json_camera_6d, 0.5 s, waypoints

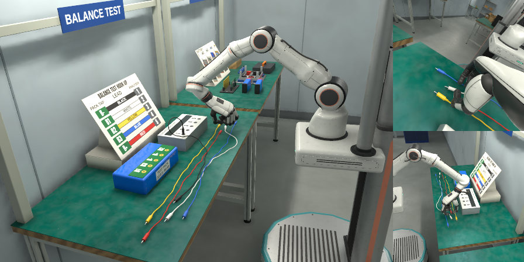R 154 -33 1805, 10 79 60, 98 3 -21, 7, tips 24 46 155, 25 88 157, 9 61 105, -14 57 94, -30 55 84. Base. Camera 756, -5 -91 -42
{"arm": {"position": [0.154, -0.033, 1.805], "rotation": [0.186, -0.611, 0.770, 0.977, 0.034, -0.210], "gripper": 0.007, "thumb": [0.024, 0.046, 0.155], "index": [0.025, 0.088, 0.157], "middle": [0.009, 0.061, 0.105], "ring": [-0.014, 0.057, 0.094], "little": [-0.030, 0.055, 0.084]}, "base": [0.000, 0.000, 0.000]}

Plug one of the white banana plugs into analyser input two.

{"arm": {"position": [0.157, -0.005, 1.822], "rotation": [0.076, -0.612, 0.787, 0.994, -0.021, -0.111], "gripper": 0.007, "thumb": [0.024, 0.046, 0.155], "index": [0.024, 0.088, 0.157], "middle": [0.009, 0.061, 0.105], "ring": [-0.014, 0.057, 0.094], "little": [-0.030, 0.055, 0.084]}, "base": [0.000, 0.000, 0.000]}
